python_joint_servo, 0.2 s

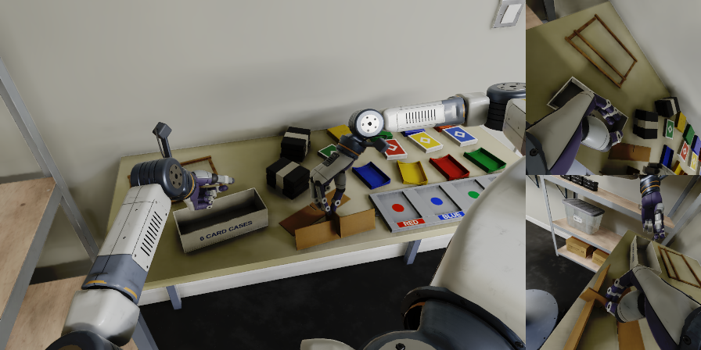R joints 71 58 -84 110 107 -51 -18, 444 -131 61, -28 17 -94, 43 90 3, 0, tips 15 38 124, 24 51 125, 9 51 124, -10 43 56, -22 42 51. L joints 70 42 -69 92 90 -56 96, 609 54 148, -16 -91 -38, -70 -17 69, 17, tips 15 -31 124, 24 -63 126, 6 -63 125, -10 -40 66, -21 -39 59. Torso joints 683. Base. Camera 69 378 671, 60 -49 -63, -65 -76 -3
right.servo_j([1.241, 1.016, -1.459, 1.926, 1.870, -0.893, -0.312])
right.gripper.move(0.000)
right.move_thumb(0.015, 0.038, 0.124)
right.move_index(0.024, 0.051, 0.125)
right.move_middle(0.009, 0.051, 0.124)
right.move_ring(-0.010, 0.043, 0.056)
right.move_little(-0.022, 0.042, 0.051)
left.servo_j([1.223, 0.729, -1.210, 1.606, 1.574, -0.974, 1.676])
left.gripper.move(0.017)
left.move_thumb(0.015, -0.031, 0.124)
left.move_index(0.024, -0.063, 0.126)
left.move_middle(0.006, -0.063, 0.125)
left.move_ring(-0.010, -0.040, 0.066)
left.move_little(-0.021, -0.039, 0.059)
torso.move(0.683)
base.move(0.000, 0.000, 0.000)

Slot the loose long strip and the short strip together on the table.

right.move_thumb(0.015, 0.036, 0.124)
right.move_index(0.024, 0.053, 0.125)
right.move_middle(0.009, 0.053, 0.124)
right.move_ring(-0.011, 0.042, 0.056)
left.move_thumb(0.015, -0.031, 0.125)
left.move_index(0.024, -0.062, 0.126)
